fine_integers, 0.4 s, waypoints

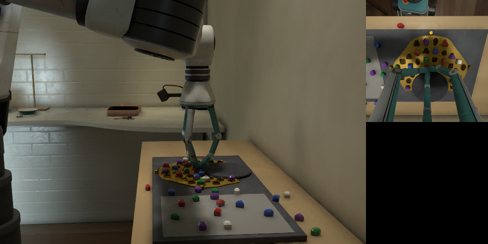R 447 162 36, 1 0 -100, 37 93 0, 0, tips 0 -3 197, 4 4 200, -5 4 200. Base. Camera 468 -741 301, -6 98 -17, 100 6 0
44743,16206,3588,5980,30789,28,0,0,-328,19675,446,430,20030,-500,408,19969,0,0,0

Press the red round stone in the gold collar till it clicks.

44862,15631,4785,6063,30818,-17,0,0,-180,19742,-334,-223,19650,142,-58,19671,-37,35,2
